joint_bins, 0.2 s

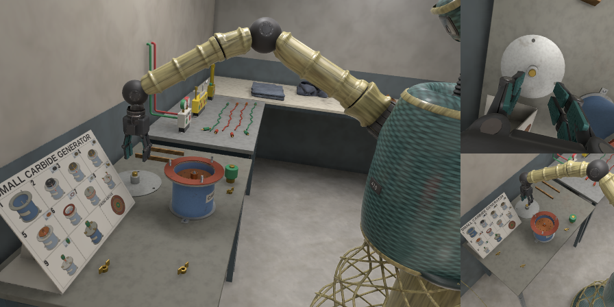R joints 122 19 18 68 -30 -59 111, 934 -332 133, 0 0 -100, -98 20 0, 56. Torso joints 566. Camera 699 770 660, -9 -91 -41, -99 5 10

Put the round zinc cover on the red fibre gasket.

117 128 129 118 130 129 122 127 128
